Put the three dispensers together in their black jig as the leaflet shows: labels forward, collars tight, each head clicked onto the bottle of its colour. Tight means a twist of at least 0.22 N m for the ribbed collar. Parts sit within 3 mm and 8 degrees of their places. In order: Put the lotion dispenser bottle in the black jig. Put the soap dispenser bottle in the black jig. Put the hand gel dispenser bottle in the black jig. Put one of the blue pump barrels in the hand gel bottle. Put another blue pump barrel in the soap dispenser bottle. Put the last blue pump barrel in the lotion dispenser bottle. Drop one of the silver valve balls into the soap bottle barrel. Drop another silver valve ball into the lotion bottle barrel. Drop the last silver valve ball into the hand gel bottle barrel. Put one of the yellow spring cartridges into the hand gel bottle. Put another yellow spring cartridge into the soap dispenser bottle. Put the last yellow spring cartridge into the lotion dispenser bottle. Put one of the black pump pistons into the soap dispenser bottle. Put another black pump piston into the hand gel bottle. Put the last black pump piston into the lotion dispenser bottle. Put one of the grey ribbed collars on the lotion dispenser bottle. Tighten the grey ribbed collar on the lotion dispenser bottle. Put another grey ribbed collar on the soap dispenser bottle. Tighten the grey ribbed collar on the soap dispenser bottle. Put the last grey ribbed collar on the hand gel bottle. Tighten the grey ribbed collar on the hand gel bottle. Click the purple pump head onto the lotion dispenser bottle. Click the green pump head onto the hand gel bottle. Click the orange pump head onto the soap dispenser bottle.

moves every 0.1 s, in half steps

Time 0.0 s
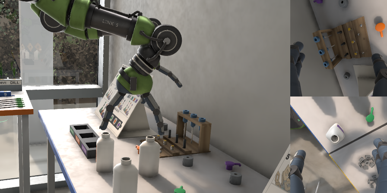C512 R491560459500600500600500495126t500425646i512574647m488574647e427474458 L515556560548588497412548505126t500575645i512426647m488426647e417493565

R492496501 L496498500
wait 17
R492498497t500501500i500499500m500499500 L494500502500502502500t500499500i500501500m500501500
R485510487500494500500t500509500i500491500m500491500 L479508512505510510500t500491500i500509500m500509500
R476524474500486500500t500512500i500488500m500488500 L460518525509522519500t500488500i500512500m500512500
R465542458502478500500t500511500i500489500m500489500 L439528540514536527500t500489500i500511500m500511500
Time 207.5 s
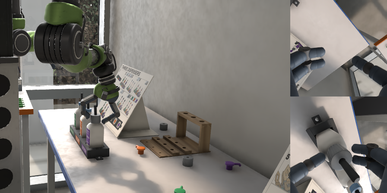C512 R456583545466594493408465482045t500468629i512530630m488531631e444510462 L397553657500600500410500544045t500532630i512469631m488469631e373518576

R501498499500372500500m500501500
R501498499500370500500
R500498500501370499500
R500500500503380500500t500505500i500495500m500495500
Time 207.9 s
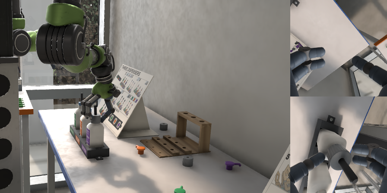C512 R456583545481594471446465423046t500468629i512531630m488531631e445511463 L397553657500600500410500544045t500532630i512469631m488469631e373518576

R500500500503418500500
R500502500t500505500m500495500
R500502497500486500500t500505500i500495500m500495500
Rt500505500i500495500m500495500
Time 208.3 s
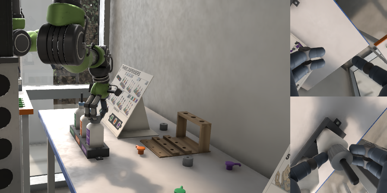C512 R456583545489594468468466411034t500474629i512525630m488525631e446511463 L397553657500600500410500544045t500532630i512469631m488469631e373518576

Rt500500501m500495500
Rt500501500i500500501m500499500
Rt500506497i500497499m500497498
Rt500511494i500494497m500493497
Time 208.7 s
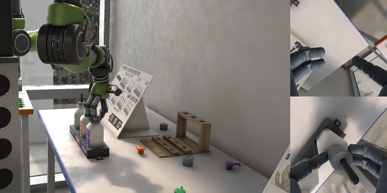C512 R456583545489594467469466411032t500474630i512524631m488524631e446511463 L397553657500600500410500544045t500532630i512469631m488469631e373518576

R499500499t500514493i500491496m500490496
Rt500512494m500490496
R500498500500506500500t500514494i500489496m500488495
R499500499500534500500t500515492i500488495m500486494
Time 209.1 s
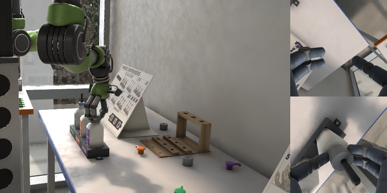C512 R457583545488594468467466412029t500477628i512522630m488524630e446511463 L397553657500600500410500544045t500532630i512469631m488469631e373518576

R500502497500562500500
R500502497500582500500t500516492i500488495m500486494
R500500497500590500500t500514494i500490496m500487495
R500500497500594500500t500511496i500492497m500489496
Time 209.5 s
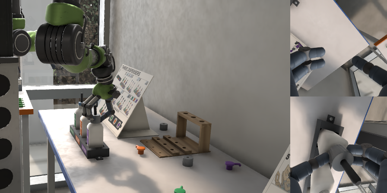C512 R456583545475594477431466436028t500478628i512521630m488524631e445511463 L397553657500600500410500544045t500532630i512469631m488469631e373518576

R500500497499594499500t500513494i500491496m500487495
R499500499499594499500t500514493i500490495m500486493
R499500499499594499500t500515493m500484493
R497500500499596499500
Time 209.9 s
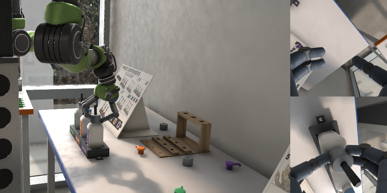C512 R456583544467594493408466481026t500479627i512518628m488525631e444510462 L397553657500600500410500544045t500532630i512469631m488469631e373518576

R497500503500590500500i500492497m500484492
R499500504500562500500t500513494m500483492
hold
hold
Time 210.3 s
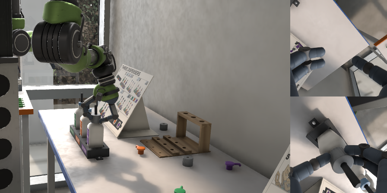C512 R456583544467594505407466512025t500479627i512518628m488525631e444510461 L397553657500600500410500544045t500532630i512469631m488469631e373518576

hold
hold
R500500506499516501500
R499500504499528501500i500494498m500482491
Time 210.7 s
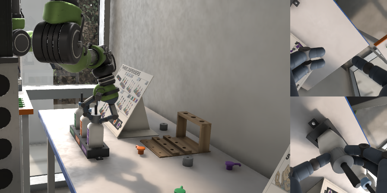C512 R456583544467594506407466517025t500480627i512518628m488525631e444510461 L397553657500600500410500544045t500532630i512469631m488469631e373518576

R500500506499526501500
R500500506i500493498m500481490
hold
hold
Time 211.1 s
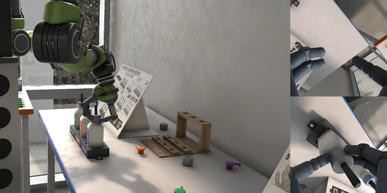C512 R456583544467594508409466525025t500480627i512517628m488525631e444510461 L397553657500600500410500544045t500532630i512469631m488469631e373518576

hold
hold
hold
R500500506501534501500
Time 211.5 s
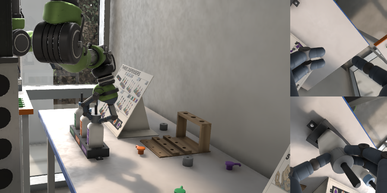C512 R456583544467594508409466526025t500480627i512517629m488525631e444510461 L397553657500600500410500544045t500532630i512469631m488469631e373518576

R500500506501562501500
R500500506500558500500t500513495m500480489
R503500506500536500500
hold
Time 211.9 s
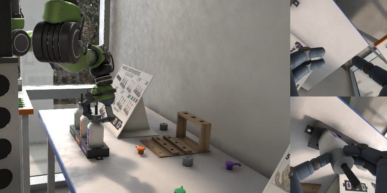C512 R456583544472594517420467549023t500481627i512515628m488526631e444509460 L396553657500600500410500544045t500532630i512469631m488469631e373518576

Ri500496499m500479488
hold
hold
R503500508500514503500
R503500508500526503500
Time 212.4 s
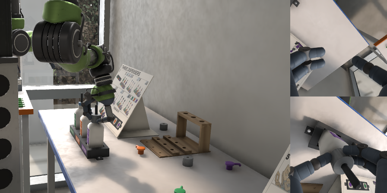C512 R456583544472594518421467551023t500481627i512515628m488526631e444509460 L396553657500600500410500544045t500532630i512469631m488469631e373518576

R504500507500526503500
R506500508t500511496i500498500m500478487
hold
hold
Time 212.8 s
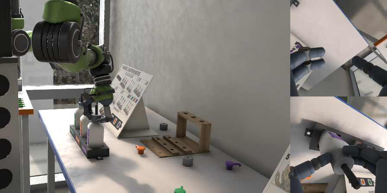C512 R455583544474594521427467559022t500481627i512514628m488526631e444509460 L396553657500600500410500544045t500532630i512469631m488469631e373518576

hold
R506502508501512501500
R506502508501520501500
R506502508501520501500
hold
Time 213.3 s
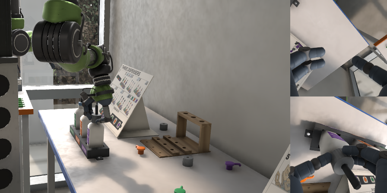C512 R455583544475594522430467563022t500481627i512514628m488526631e445509459 L396553657500600500410500544045t500532630i512469631m488469631e373518576

hold
Rt500510496i500500501
hold
hold
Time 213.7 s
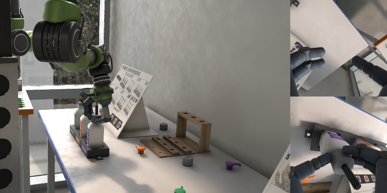C512 R455583544476594523432467565022t500481627i512514628m488527631e445509459 L396553657500600500410500544045t500532630i512469631m488469631e373518576

R507500510500516503500
R506500508500528503500
R506500508500528503500i500500501m500477486
hold
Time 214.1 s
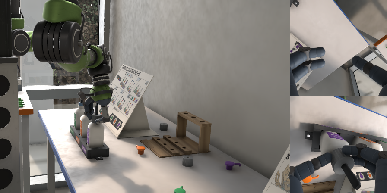C512 R455583544479594525438467572022t500481627i512513628m488527631e445509459 L396553657500600500410500544045t500532630i512469631m488469631e373518576

hold
Ri500502502m500476485
hold
hold
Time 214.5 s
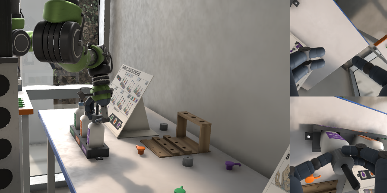C512 R456583544479594525441467573022t500481628i512513628m488527631e445509460 L396553657500600500410500544045t500532630i512469631m488469631e373518576

hold
R506502508501484501500
R506502508501470501500t500508497i500501501m500482491
R505502510503472503500t500503499m500493497
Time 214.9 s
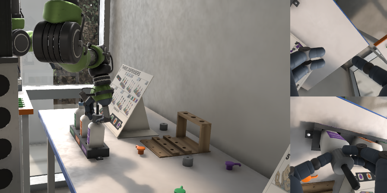C512 R456583545477594523434467567022t500481628i512514629m488527631e445509460 L397553657500600500410500544045t500532630i512469631m488469631e373518576

R502500507t500499500i500500499m500501500
Rt500498500i500501499m500502500
Rt500496501i500503500m500502500
R499494501500498500500t500496501i500504500m500503500
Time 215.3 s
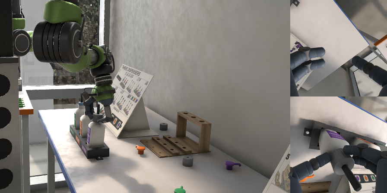C512 R456583545475594523431466564028t500478628i512516628m488530632e444509460 L397553657500600500410500544045t500532630i512469631m488469631e373518576

R499486501t500489501i500516501m500508505
R499470501t500490501i500518501m500506504
R499456499t500493501i500512501m500501500
R499438499i500504501m500496496
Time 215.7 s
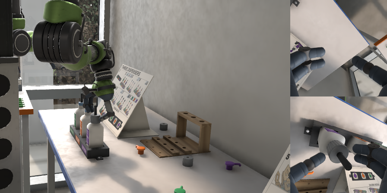C512 R456578546475594523431466564048t500468629i512532630m488534634e444509460 L397553657500600500410500544045t500532630i512469631m488469631e373518576

R501426499m500496496
R517426497497502494500i500499501
R535438492490504488500
R558462488485510481500
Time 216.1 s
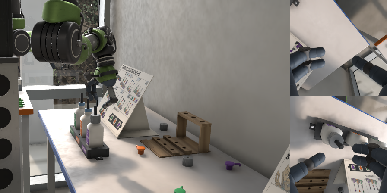C512 R459567545478595521430470565046t500468629i512531631m488531631e443509460 L397553657500600500410500544045t500532630i512469631m488469631e373518576

R574484485482516478500
R591506481481522479500
R603524478480526481500
R611538478480532484500
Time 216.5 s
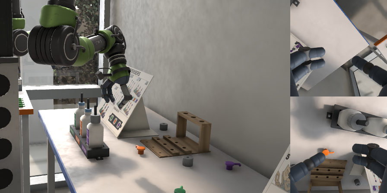C512 R476567542492599511437487577046t500468629i512531631m488531631e440512467 L397553657500600500410500544045t500532630i512469631m488469631e373518576

R617550475481536485500
R619558475484538488500
R619564475486540492500
R619568475490542496500
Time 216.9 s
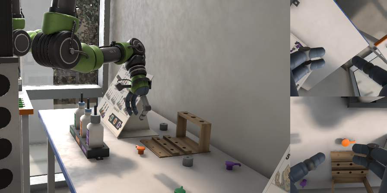C512 R496577538499600503456497590046t500468629i512531631m488531631e438515480 L397553657500600500410500544045t500532630i512469631m488469631e373518576

R618570473494542497500
R618572473497542497500
R616572472499540499500
R614572472501540499500
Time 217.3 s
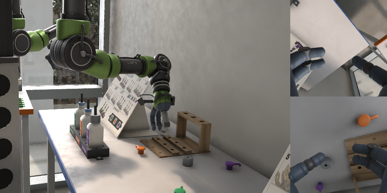C512 R514588534499600501476499597046t500468629i512531631m488531631e446518495 L397553658500600500410500544045t500532630i512469631m488469631e373518576

R609570474503538497500
R601566474504534498500
R593560477504532498500
R577550479507526498500
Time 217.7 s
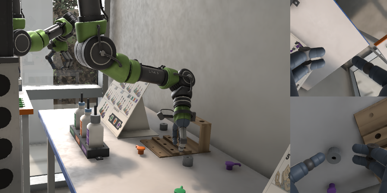C512 R534601529500600503499496600046t500468629i512531631m488531631e460517504 L397553657500600500410500544045t500532630i512469631m488469631e373518576

R560538482507522498500
R536522487
R517510494
hold
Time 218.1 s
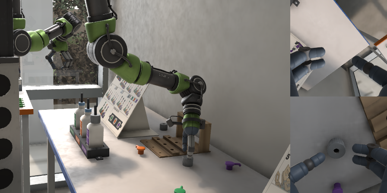C512 R540605527500600506506494600046t500468629i512531631m488531631e468516507 L397553657500600500410500544045t500532630i512469631m488469631e373518576

hold
hold
hold
R497504497497500500500
R496512493
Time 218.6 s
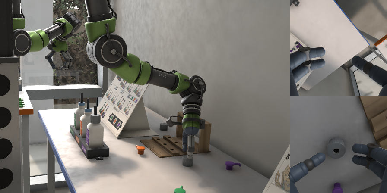C512 R540605527501600506506494600046t500468629i512531631m488531631e468516507 L397553657500600500410500544045t500532630i512469631m488469631e373518576

R496520493497498500500
R497524494
R497524497
R499522499t500504501i500496500m500495500
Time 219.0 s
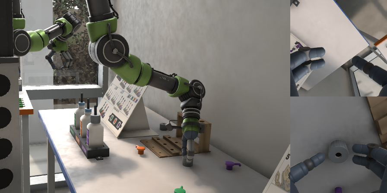C512 R540609527500600505505495600046t500468629i512531631m488531631e470515508 L397553657500600500410500544045t500532630i512469631m488469631e373518576

R499516499i500495500
R500508500t500505500i500495500m500495500
Rt500506500i500495500m500495500
Rt500506500i500495500m500495500
